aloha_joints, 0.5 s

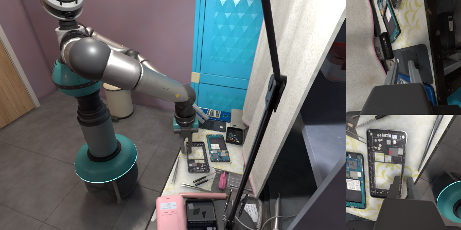R joints 3 108 -35 105 100 -52 122, 277 -475 718, 5 -3 -100, -90 43 -6, 14. L joints 61 -18 -91 62 23 -34 -42, 428 -357 727, 47 -71 -52, -29 43 -85, 20. Torso joints 75. Camera 19 -903 1246, 35 72 -60, 90 -44 -1
[1.071, -0.307, -1.596, 1.081, 0.396, -0.599, -0.735, 0.25, 0.044, 1.892, -0.611, 1.832, 1.746, -0.915, 2.124, 0.17, 0.075]

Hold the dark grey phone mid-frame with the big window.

[1.045, -0.265, -1.594, 1.171, 0.349, -0.644, -0.704, 0.25, 0.038, 1.880, -0.612, 1.826, 1.734, -0.909, 2.127, 0.00, 0.075]
